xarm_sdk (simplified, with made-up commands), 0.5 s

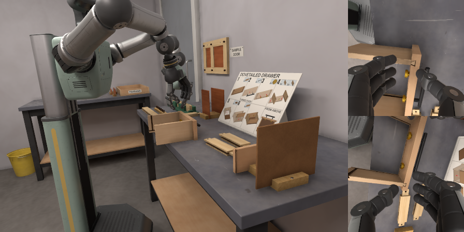R 487 -151 990, 22 21 -95, 80 52 30, 24, tips 0 -22 145, 23 20 146, 0 20 147, -23 20 147. L 472 12 924, -8 -2 -100, 97 24 -8, 34, tips 0 27 145, 23 -25 147, 0 -25 147, -23 -25 147. Base. Camera 442 -1158 1141, 1 97 -22, 100 -2 -7
right.set_servo_cartesian([487.0, -151.0, 989.7, 162.6, -3.2, 124.1])
right.set_gripper_position(160)
right.move_thumb(0.0, -21.6, 144.8)
right.move_index(23.0, 19.7, 146.4)
right.move_middle(0.0, 19.8, 146.5)
right.move_ring(-23.0, 19.9, 146.8)
left.set_servo_cartesian([471.6, 12.2, 924.2, -175.2, -0.2, 104.1])
left.set_gripper_position(227)
left.move_thumb(0.0, 26.6, 144.9)
left.move_index(23.0, -24.7, 146.7)
left.move_middle(0.0, -24.7, 146.7)
left.move_ring(-23.0, -24.5, 146.9)
base.move(0.0, 0.0, 0.0)

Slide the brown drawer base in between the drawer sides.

right.set_servo_cartesian([548.5, -273.2, 1003.6, 158.8, -10.1, 96.7])
right.set_gripper_position(161)
right.move_thumb(0.0, -21.5, 144.9)
right.move_index(23.0, 19.7, 146.3)
right.move_middle(0.0, 20.1, 146.5)
right.move_ring(-23.0, 19.8, 146.7)
left.set_servo_cartesian([497.3, -45.3, 914.2, -175.6, 0.1, 103.5])
left.move_thumb(0.0, 26.8, 144.8)
left.move_middle(0.0, -24.7, 147.0)
left.move_ring(-23.0, -24.6, 146.9)
